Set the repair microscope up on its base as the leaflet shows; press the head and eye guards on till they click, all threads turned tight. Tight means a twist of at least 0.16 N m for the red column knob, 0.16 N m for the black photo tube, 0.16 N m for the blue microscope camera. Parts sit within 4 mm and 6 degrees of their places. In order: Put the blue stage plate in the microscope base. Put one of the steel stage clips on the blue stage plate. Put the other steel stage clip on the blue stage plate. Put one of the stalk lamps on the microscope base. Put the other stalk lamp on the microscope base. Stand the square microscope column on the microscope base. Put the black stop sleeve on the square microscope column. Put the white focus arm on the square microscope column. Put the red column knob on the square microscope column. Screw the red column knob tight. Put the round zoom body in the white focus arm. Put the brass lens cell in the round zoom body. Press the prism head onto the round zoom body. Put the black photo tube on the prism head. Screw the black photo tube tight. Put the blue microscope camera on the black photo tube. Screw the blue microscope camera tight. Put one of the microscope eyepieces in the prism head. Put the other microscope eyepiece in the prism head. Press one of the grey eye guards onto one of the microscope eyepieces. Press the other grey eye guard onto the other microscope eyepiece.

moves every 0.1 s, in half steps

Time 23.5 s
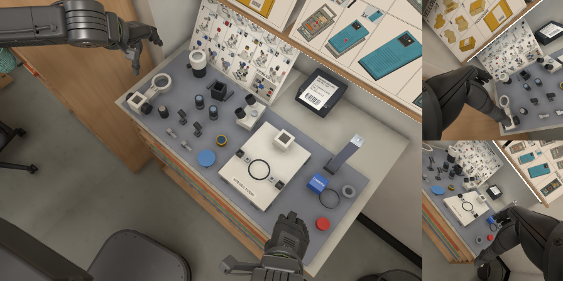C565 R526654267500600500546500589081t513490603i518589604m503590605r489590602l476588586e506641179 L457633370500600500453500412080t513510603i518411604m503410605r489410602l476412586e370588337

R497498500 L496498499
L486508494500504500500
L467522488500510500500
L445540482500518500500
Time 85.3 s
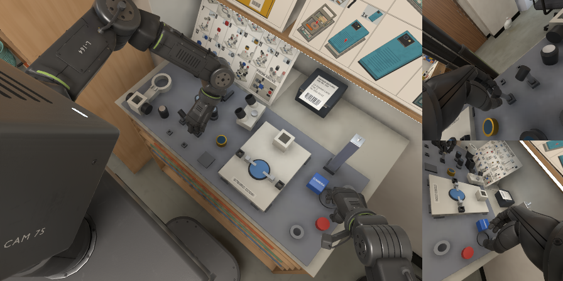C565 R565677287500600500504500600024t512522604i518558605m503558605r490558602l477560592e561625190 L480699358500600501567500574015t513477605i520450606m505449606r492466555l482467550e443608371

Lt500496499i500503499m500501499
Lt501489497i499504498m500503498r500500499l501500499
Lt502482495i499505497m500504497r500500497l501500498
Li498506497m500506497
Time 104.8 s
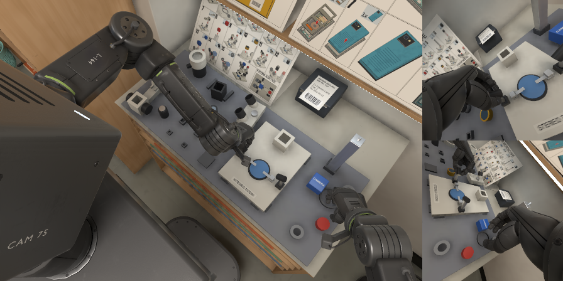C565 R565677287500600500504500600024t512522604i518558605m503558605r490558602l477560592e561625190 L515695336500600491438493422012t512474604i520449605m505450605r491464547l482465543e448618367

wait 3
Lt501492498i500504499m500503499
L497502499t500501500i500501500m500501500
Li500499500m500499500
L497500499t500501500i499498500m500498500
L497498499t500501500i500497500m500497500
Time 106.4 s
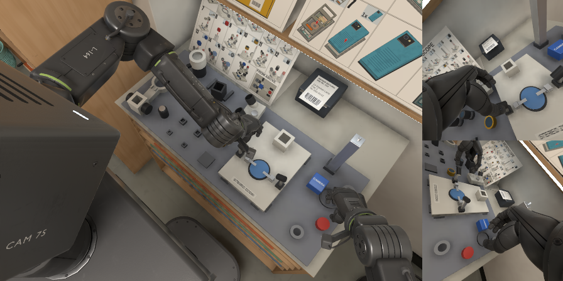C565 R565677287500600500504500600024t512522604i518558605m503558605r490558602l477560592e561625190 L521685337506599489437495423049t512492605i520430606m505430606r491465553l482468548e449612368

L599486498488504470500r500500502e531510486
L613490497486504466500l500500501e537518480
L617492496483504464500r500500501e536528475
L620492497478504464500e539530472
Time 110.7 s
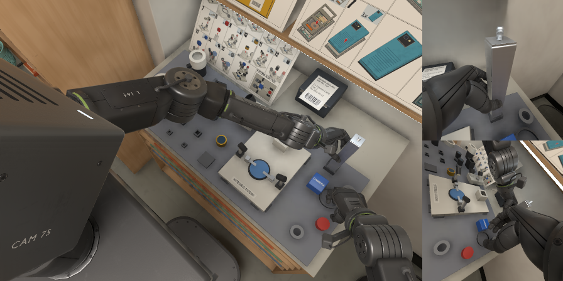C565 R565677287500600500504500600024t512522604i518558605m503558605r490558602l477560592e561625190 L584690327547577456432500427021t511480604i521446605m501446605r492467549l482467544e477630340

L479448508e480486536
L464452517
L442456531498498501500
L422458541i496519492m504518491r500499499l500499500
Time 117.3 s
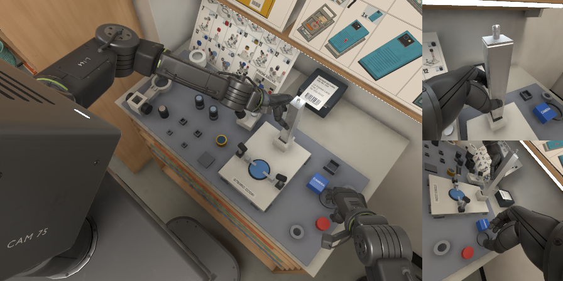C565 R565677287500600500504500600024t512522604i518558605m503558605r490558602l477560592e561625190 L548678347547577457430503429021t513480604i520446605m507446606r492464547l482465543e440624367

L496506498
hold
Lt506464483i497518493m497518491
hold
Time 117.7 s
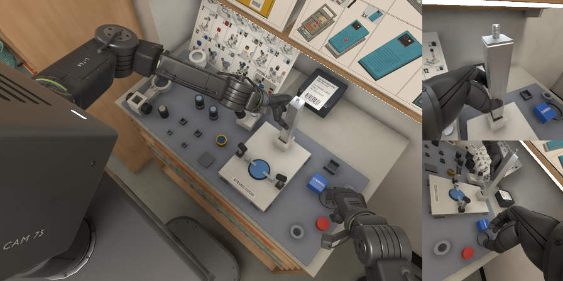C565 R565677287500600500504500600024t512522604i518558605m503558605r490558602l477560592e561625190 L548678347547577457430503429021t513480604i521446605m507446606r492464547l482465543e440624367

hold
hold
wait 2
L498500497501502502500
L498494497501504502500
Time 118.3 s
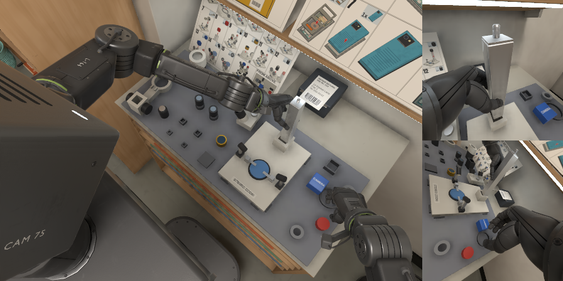C565 R565677287500600500504500600024t512522604i518558605m503558605r490558602l477560592e561625190 L548678347547577457430503429021t514480604i521446605m505446605r492464547l482465543e440624367

hold
hold
L496498498
L496502498
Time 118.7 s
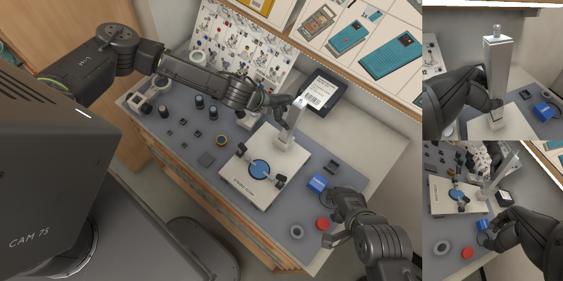C565 R565677287500600500504500600024t512522604i518558605m503558605r490558602l477560592e561625190 L548678347545578457429503430021t514480604i521445605m505446605r492464547l482465543e440624367

L497504499
L497508499t503464484i496519493
hold
hold
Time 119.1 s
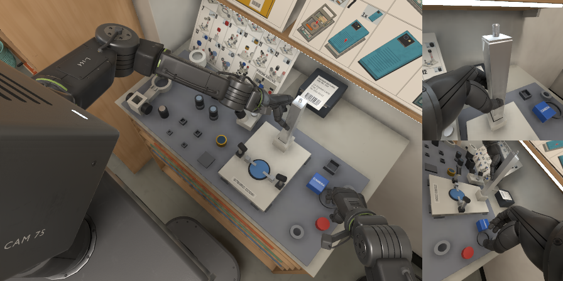C565 R565677287500600500504500600024t512522604i518558605m503558605r490558602l477560592e561625190 L548678347546578457429503430021t514480604i519445605m505446605r492464547l482465543e440624367

hold
L499496498
L499488498
L499486498
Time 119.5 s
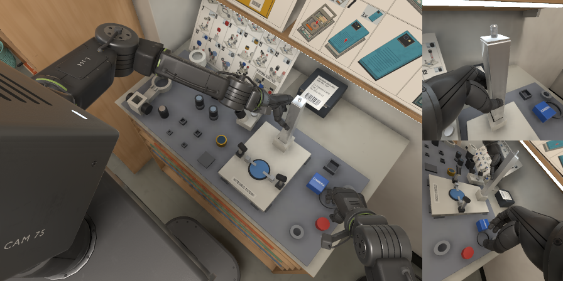C565 R565677287500600500504500600024t512522604i518558605m503558605r490558602l477560592e561625190 L548678347546578457429503430021t514480604i517445605m504446605r492464547l482465543e440624367

hold
Lt502464484i500520492m500517492
hold
hold
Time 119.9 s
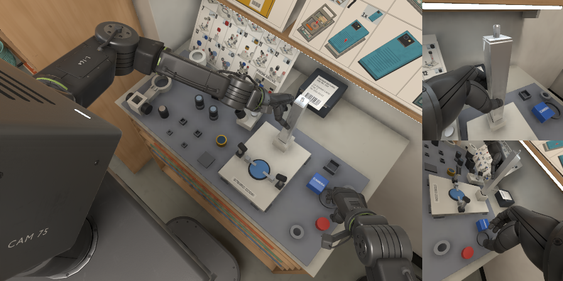C565 R565677287500600500504500600024t512522604i518558605m503558605r490558602l477560592e561625190 L548677347545578457429503430021t514480604i518445606m504446605r492464547l482465543e440623367

hold
hold
Lt502464484
hold
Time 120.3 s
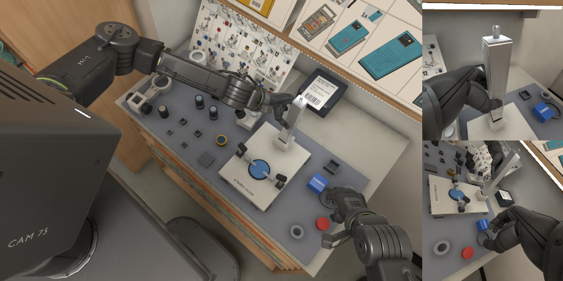C565 R565677287500600500504500600024t512522604i518558605m503558605r490558602l477560592e561625190 L548677347545578457429503430021t512480604i520445605m503446606r492464547l482465543e440623367

hold
L494494499502500499500
L494492499501500497500
L494494499501500497500
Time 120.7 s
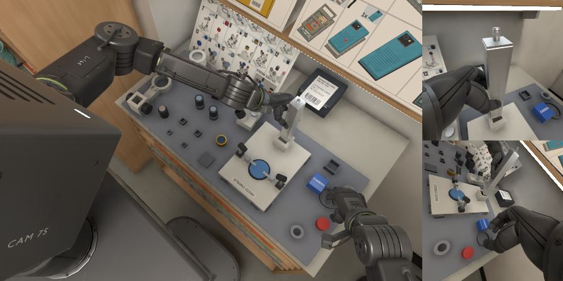C565 R565677287500600500504500600024t512522604i518558605m503558605r490558602l477560592e561625190 L548676347546578457429503430021t509480604i520446605m504445606r492464547l482465543e440623367

hold
L497500499t507465484m501519490
L497502499
L497504499
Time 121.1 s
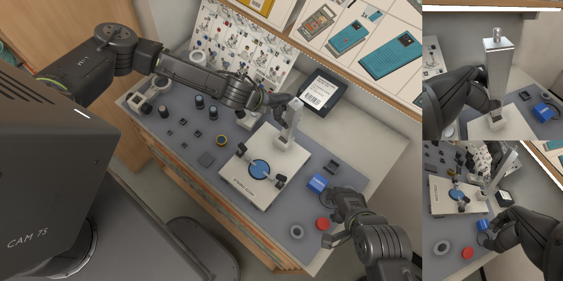C565 R565677287500600500504500600024t512522604i518558605m503558605r490558602l477560592e561625190 L548676347546577457429504430021t509479604i520446605m506445606r492464547l482465543e440624367

L497506499e504498500
L497506499t509464484i497517493m496519491
L497506499
hold
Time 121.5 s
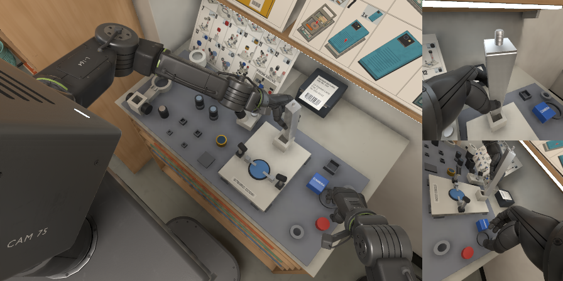C565 R565677287500600500504500600024t512522604i518558605m503558605r490558602l477560592e561625190 L548678347546577457429504430021t508480604i521447605m509445606r492464547l482465543e440624367

Lt511464484
hold
hold
L497518499
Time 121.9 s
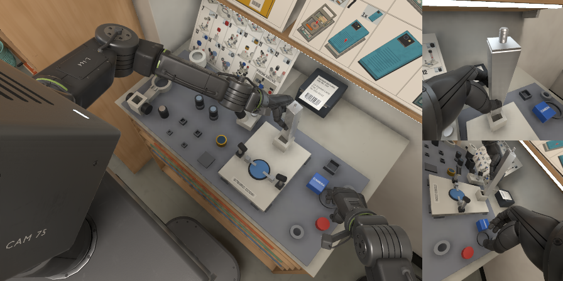C565 R565677287500600500504500600024t512522604i518558605m503558605r490558602l477560592e561625190 L548678347547577457429504430021t511480604i521447605m509445605r492464547l482465543e440624367

L497538499
L496550500
L497556499t504464484
L501548502
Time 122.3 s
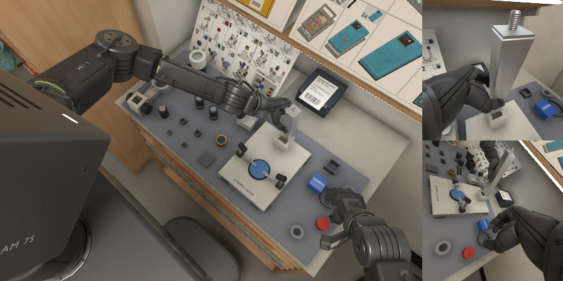C565 R564677286500600500504500600024t512522604i518558605m503558605r490558602l477560592e561625190 L547682347547577457428505430022t516481605i521447605m510446605r492464547l482465543e440627365

hold
hold
hold
L500502500
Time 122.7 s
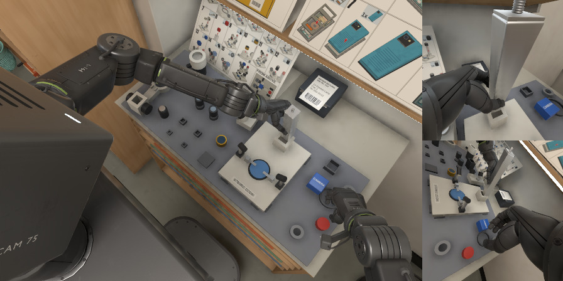C565 R565677287500600500504500600024t512522604i518558605m503558605r490558602l477560592e561625190 L547684347547577457428505430022t516482605i521448605m509446604r492464547l482465543e440628364

L500484500
L500476500
L497472499e502476511
L494476499
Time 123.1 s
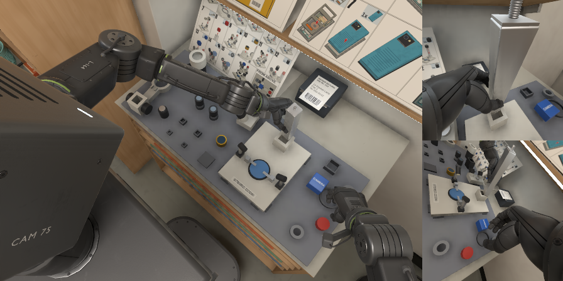C565 R565677287500600500504500600024t512522604i518558605m503558605r490558602l477560592e561625190 L548682347546578457429504430022t513481604i520447605m509446605r492464547l482465543e440627365

hold
hold
hold
Lt506463484
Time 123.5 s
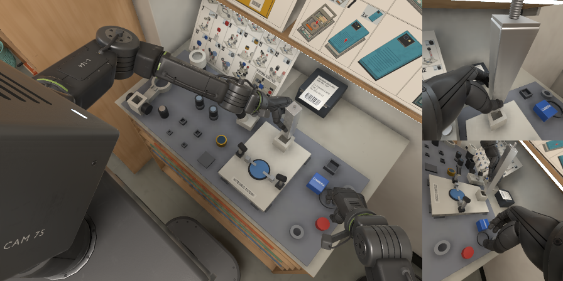C565 R565677287500600500504500600024t512522604i518558605m503558605r490558602l477560592e561625190 L547680347546577457429504430022t513481604i520447605m509446605r492464547l482465543e440625366

hold
L497496499
hold
hold
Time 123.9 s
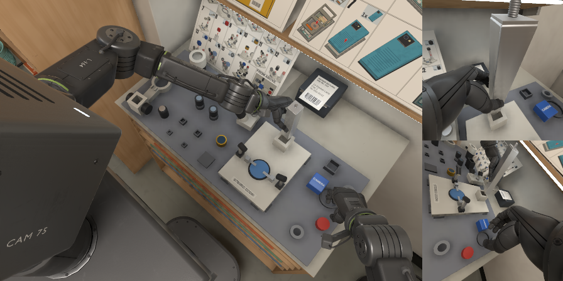C565 R565677287500600500504500600024t512522604i518558605m503558605r490558602l477560592e561624190 L548680347546577457429504430022t514481605i520447605m509446605r492464547l482465543e440625366

hold
L497498499497498502500
L497500499491496505500
L498502501489492509500
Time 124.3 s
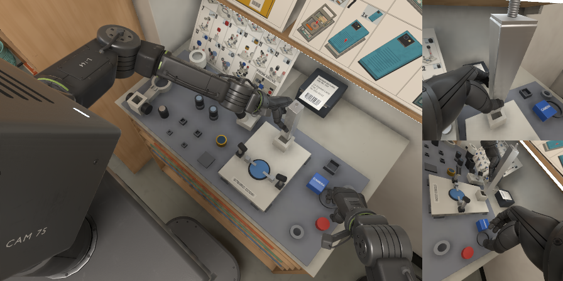C565 R565677287500600500504500600024t512522604i518558605m503558605r490558602l477560592e561625190 L548680347546577456430501429022t514481605i520447605m509446605r492464547l482465543e441625366

L498502501489492509500
L498502501489492509500
L496502500489492509500
L496502500487492510500t505463484i497517493m495519491
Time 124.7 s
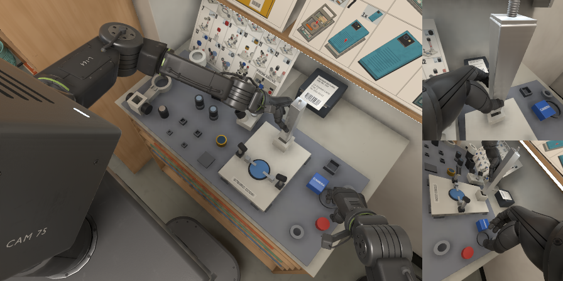C565 R565677287500600500504500600024t512522604i518558605m503558605r490558602l477560592e561625190 L548681347544577453433492426022t515481605i520447605m509446605r492464547l482465543e442623366

L496502500488492507500
L497500499491494505500
hold
L497498499t499463483i499519492m503514492
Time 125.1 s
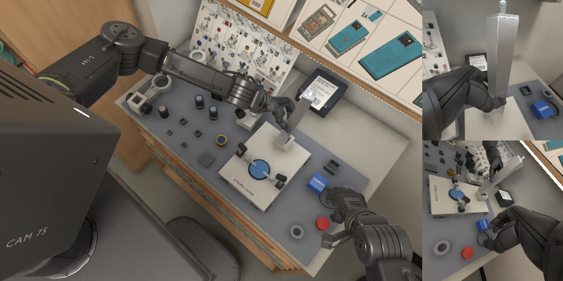C565 R565677287500600500504500600024t512522604i518558605m503558605r490558602l477560592e561625190 L548682347543576451436486424020t520481605i518446605m501450604r492464547l482465543e443622366

hold
Lt496464484m504514492
hold
Lt495465484
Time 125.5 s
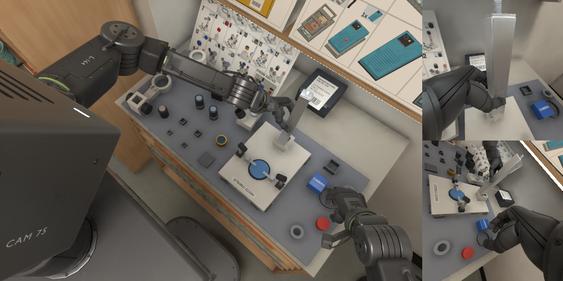C565 R565677287500600500504500600024t512522604i518558605m503558605r490558602l477560592e561625190 L548682347543576451436486424021t519480604i517446605m507447605r492464547l482465543e443622366

hold
Lt496464484m497516492
hold
hold
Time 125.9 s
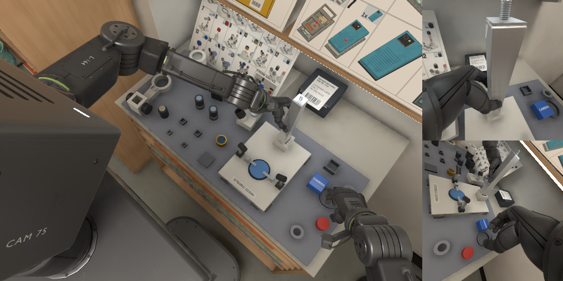C565 R565677287500600500504500600024t512522604i518558605m503558605r490558602l477560592e561625190 L548682347543576451436486424021t510480604i518447605m507445605r492464547l482465543e443622366

Lt504465485i500518493m497519491
hold
Lt508465485m497520490
hold
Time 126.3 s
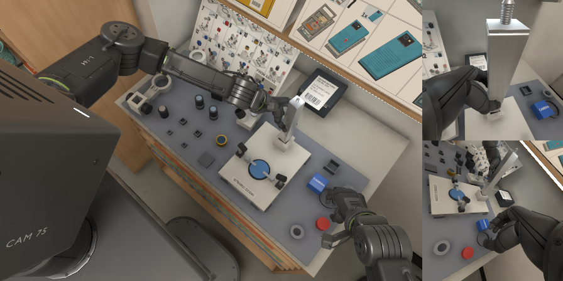C565 R565677287500600500504500600024t512522604i518558605m503558605r490558602l477560592e561625190 L548682347543576451436486424021t508480604i521448605m508445606r492464547l482465543e443622366

Lt510465485
hold
hold
Lt510464485
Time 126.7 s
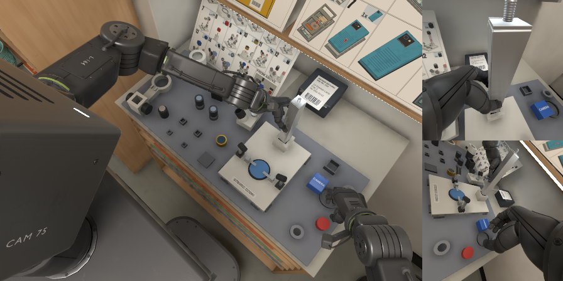C565 R565677287500600500504500600024t512522604i518558605m503558605r490558602l477560592e561625190 L548682347543576451436486424021t510480604i522448605m508445605r492464547l482465543e443622366

hold
hold
Rt500498501i500501501 Li495518492
Rt500492502i500509502m500505501r500496498l500499499
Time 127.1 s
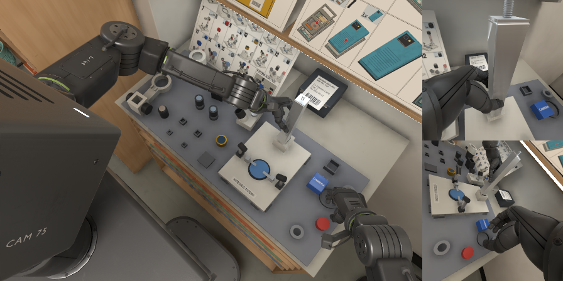C565 R565677287500600500504500600025t512521604i518559606m503558605r490558602l477560592e561625190 L548682347543576451436486424022t515481605i519447605m508447605r492464547l482465543e443622366

Rt500481502i501520502m501516502r501482487l502488496
Rt500474499i502527499m501525501r502477472l505476483
Rt501475497i502521497m502526499r502480461l505475469 Lm497515492
Ri501512497m501518498r501493468l502485466
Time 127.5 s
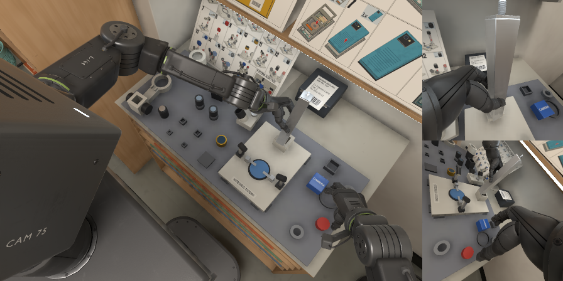C565 R565677287500600500504500600073t512497605i519585606m504581607r491535575l481536576e561625190 L548682347543576451436486424021t518481605i517447605m506448604r492464547l482465543e443622366

Rr500499481
Lt499464484m500515492
Rr500500497l500500496
Rl500500497
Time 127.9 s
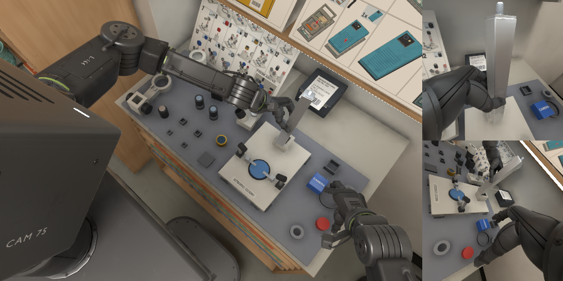C565 R565677287500600500504500600081t513489603i520588605m505590605r491534556l482532552e561625190 L548682347543576451436486424020t519481605i516446605m505448604r492464547l482465543e443622366

Rl500501498 Lt496464484
Rl501500498
R496496505502502503500t499509501i500496500m500496500l501500499
R494486525506508513500t499510501i500495500m500490500
